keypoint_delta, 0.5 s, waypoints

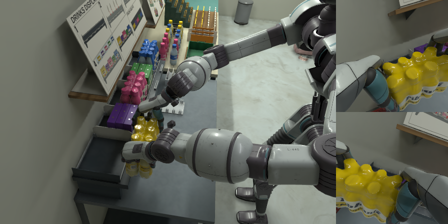R -50 824 807, -6 97 -23, -98 -1 21, 63, tips 9 1 152, 19 113 154, 9 56 79. L -74 824 635, 4 96 28, 99 0 -14, 65, tips 13 0 153, 18 -115 156, 9 -56 78. Base. Camera 1089, 3 67 74, 100 -5 0

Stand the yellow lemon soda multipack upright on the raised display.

R393495507484500503513499494t514541499i507459497m500500500 L391497533488500499520500502t509464500i505534501m500500500 B500500500
